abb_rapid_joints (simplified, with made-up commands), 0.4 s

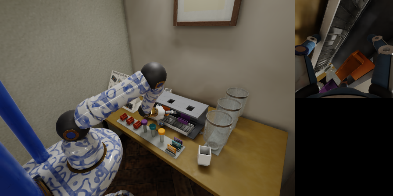R joints 39 62 37 122 11 -50 -42, 610 -50 81, 79 -7 -61, 61 -5 79, 126, tips 0 -71 147, 62 36 146, -61 35 146. Torso joints 579. Base. Camera -80 -476 716, 65 55 -52, 60 -79 -8
MoveAbsJ [39.2,62.5,36.9,122.4,11.5,-50.3,-42.0], v10, fine, tool0;
g_MoveTo 125.6;
Set_thumb [0.0,-70.6,146.7];
Set_index [61.7,35.6,146.5];
Set_middle [-61.0,35.5,146.4];
Set_torso [579.4];
Set_base [0.0,0.0,0.0];

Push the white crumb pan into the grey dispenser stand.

MoveAbsJ [40.1,70.9,35.7,120.8,-3.5,-65.7,-37.7], v100, fine, tool0;
g_MoveTo 125.0;
Set_thumb [0.0,-69.1,147.1];
Set_index [62.0,35.7,146.7];
Set_middle [-60.7,35.2,146.3];
Set_torso [580.3];
Set_base [-0.1,0.0,0.0];
